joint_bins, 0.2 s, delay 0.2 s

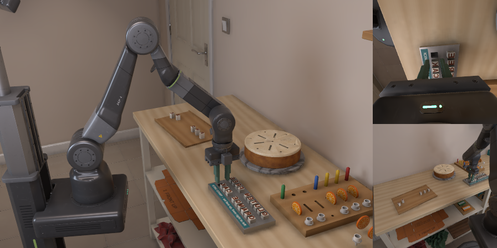R joints -3 37 94 0 48 76, 520 -41 56, 0 1 -100, 96 29 0, 27. Torso joints 466. Base. Camera 340 -1179 802, 5 91 -42, 100 -7 -4

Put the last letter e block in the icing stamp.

103 123 133 127 129 148 63 128 128 128 128
